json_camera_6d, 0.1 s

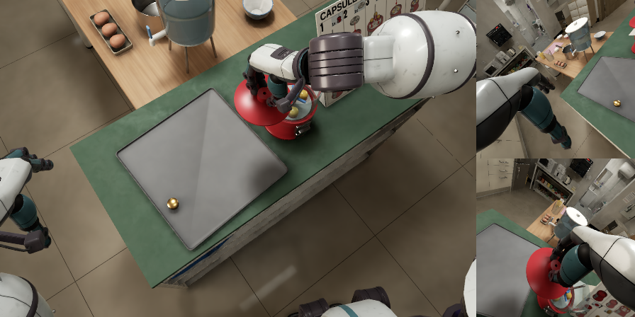R 60 -147 788, -4 36 93, -59 -76 27, 23, tips 21 36 153, 34 79 155, 9 80 154. L -356 77 639, -3 35 93, 21 92 -34, 119, tips 21 14 152, 30 -130 154, 6 -130 154. Camera 962, 3 -36 -93
{"right": {"position": [0.060, -0.147, 0.788], "rotation": [-0.805, 0.542, -0.241, -0.592, -0.759, 0.270], "gripper": 0.023, "thumb": [0.021, 0.036, 0.153], "index": [0.034, 0.079, 0.155], "middle": [0.009, 0.080, 0.154]}, "left": {"position": [-0.356, 0.077, 0.639], "rotation": [0.978, -0.182, 0.103, 0.206, 0.917, -0.341], "gripper": 0.119, "thumb": [0.021, 0.014, 0.152], "index": [0.030, -0.130, 0.154], "middle": [0.006, -0.130, 0.154]}}

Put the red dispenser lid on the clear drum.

{"right": {"position": [0.099, -0.186, 0.782], "rotation": [-0.805, 0.542, -0.241, -0.592, -0.759, 0.271], "gripper": 0.008, "thumb": [0.021, 0.041, 0.152], "index": [0.034, 0.077, 0.154], "middle": [0.009, 0.078, 0.153]}, "left": {"position": [-0.356, 0.077, 0.639], "rotation": [0.978, -0.182, 0.104, 0.207, 0.917, -0.342], "gripper": 0.119, "thumb": [0.021, 0.014, 0.152], "index": [0.030, -0.130, 0.154], "middle": [0.006, -0.130, 0.154]}}
